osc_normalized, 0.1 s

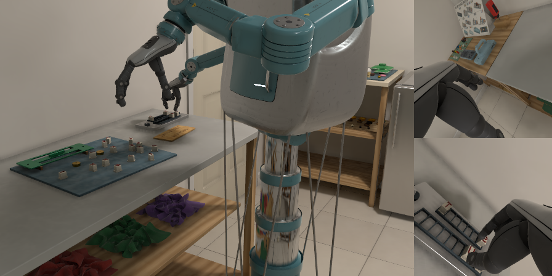R -15 -724 915, 2 -6 -100, 44 -89 6, 17, tips 15 25 124, 15 68 126, 7 45 65. L 469 56 1169, 0 0 -100, -100 0 0, 96, tips 15 12 123, 21 -106 124, 4 -106 125. Base. Camera 915 1009 1406, -51 -80 -31, -84 54 0

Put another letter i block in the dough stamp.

[0.097, 0.061, 0.023, 0.002, 0.000, 0.043, 0.66, 0.000, 0.000, 0.000, 0.001, -0.003, -0.006, 0.000, 0.000, 0.000, 0.000, 0.000, 0.000, 0.000, 0.000, 0.000, -1.00, 0.000, 0.000, 0.000, 0.000, 0.000, 0.000, 0.000, 0.000, 0.000, 0.000, 0.000, 0.000]
